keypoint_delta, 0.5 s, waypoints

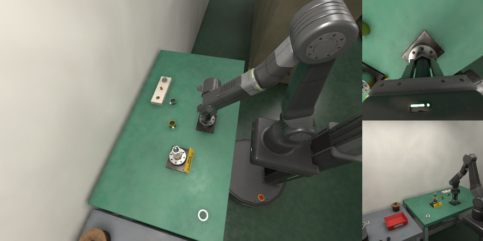R 97 760 436, 1 100 0, 83 -1 55, 40. Base. Camera 1683, -5 88 48, 100 6 0

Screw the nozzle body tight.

R500501499502499546499499456 B500500500
